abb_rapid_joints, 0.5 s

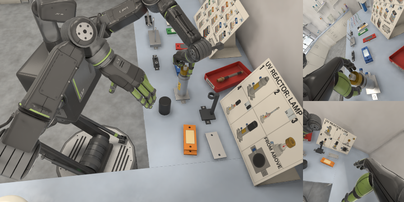R joints 142 46 -84 108 -75 103 -116, 359 -171 416, 0 0 -100, 100 0 0, 96, tips 15 -12 123, 21 106 124, 4 106 125, -13 107 122, -28 104 102. L joints 122 20 -128 79 120 -111 170, 471 220 171, 0 0 -100, 60 -80 0, 51, tips 15 -14 124, 24 -79 126, 6 -80 126, -10 -40 66, -21 -39 60. Torso joints 306. Base. Camera 524 -582 937, -16 60 -78, 97 25 0
T_ROB_R: MoveAbsJ [142.0,45.8,-83.6,107.8,-74.5,102.9,-115.7], vmax, fine, tool0;
T_ROB_R: g_MoveTo 96.0;
T_ROB_R: Set_thumb [14.9,-12.0,123.1];
T_ROB_R: Set_index [21.1,105.7,124.2];
T_ROB_R: Set_middle [3.9,106.3,125.3];
T_ROB_R: Set_ring [-12.5,106.7,121.6];
T_ROB_R: Set_little [-28.2,104.4,102.2];
T_ROB_L: MoveAbsJ [122.2,20.3,-127.7,79.3,119.8,-110.6,170.4], vmax, fine, tool0;
T_ROB_L: g_MoveTo 50.5;
T_ROB_L: Set_thumb [15.2,-14.1,124.3];
T_ROB_L: Set_index [24.0,-79.2,125.6];
T_ROB_L: Set_middle [6.5,-79.9,125.6];
T_ROB_L: Set_ring [-9.7,-39.9,65.9];
T_ROB_L: Set_little [-21.1,-38.9,59.7];
Set_torso [306.3];
Set_base [0.0,0.0,0.0];

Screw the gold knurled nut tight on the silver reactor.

T_ROB_L: MoveAbsJ [122.3,20.3,-127.6,79.3,119.7,-110.5,170.3], vmax, fine, tool0;
T_ROB_L: g_MoveTo 22.1;
T_ROB_L: Set_thumb [15.3,-17.8,124.3];
T_ROB_L: Set_index [23.9,-67.6,125.5];
T_ROB_L: Set_middle [6.5,-68.3,125.3];
T_ROB_L: Set_ring [-9.7,-40.9,65.9];
T_ROB_L: Set_little [-21.1,-39.9,59.7];
